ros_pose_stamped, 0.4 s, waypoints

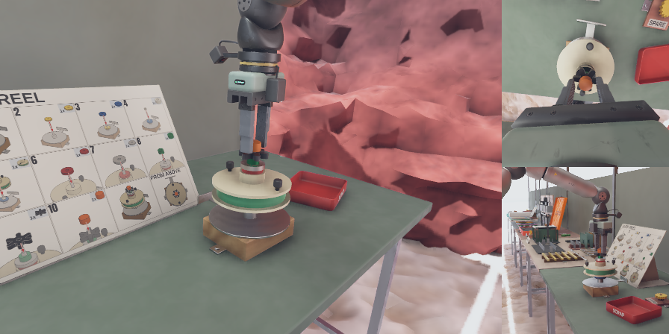R 620 15 187, 0 0 -100, 23 -97 0, 41. Camera 243 425 333, 64 -69 -32, -72 -69 6
pose: {position: {x: 0.6200, y: 0.0149, z: 0.1871}, orientation: {x: 0.993, y: 0.117, z: 0.000, w: 0.001}}
gripper: {position: 0.0405}

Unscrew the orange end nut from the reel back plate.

pose: {position: {x: 0.6201, y: 0.0148, z: 0.1875}, orientation: {x: 0.993, y: 0.117, z: 0.000, w: 0.001}}
gripper: {position: 0.0005}
